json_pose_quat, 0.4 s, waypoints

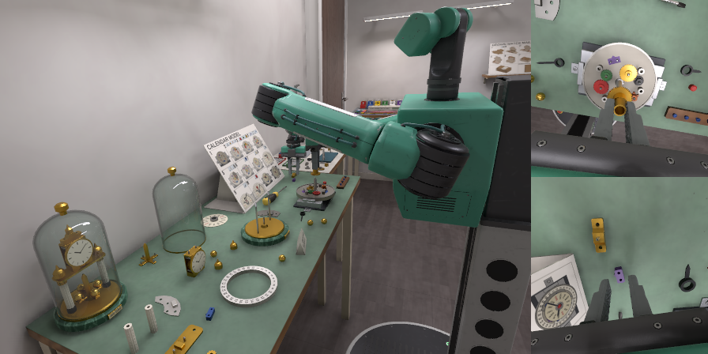R 613 -371 895, -1 11 -99, -99 -10 0, 25. L 450 -188 997, 0 0 -100, 2 -100 0, 15. Base. Camera 108 936 1383, 42 -84 -34, -90 -43 -7
{"right": {"position": [0.613, -0.371, 0.895], "rotation": [0.037, -0.742, 0.668, 0.043], "gripper": 0.025}, "left": {"position": [0.450, -0.188, 0.997], "rotation": [0.002, -1.000, -0.010, 0.001], "gripper": 0.015}, "base": [0.000, 0.000, 0.000]}

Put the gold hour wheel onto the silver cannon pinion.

{"right": {"position": [0.613, -0.370, 0.896], "rotation": [0.035, -0.745, 0.664, 0.042]}, "left": {"position": [0.451, -0.187, 0.989], "rotation": [-0.002, -1.000, -0.010, 0.000], "gripper": 0.000}, "base": [-0.001, 0.000, 0.000]}
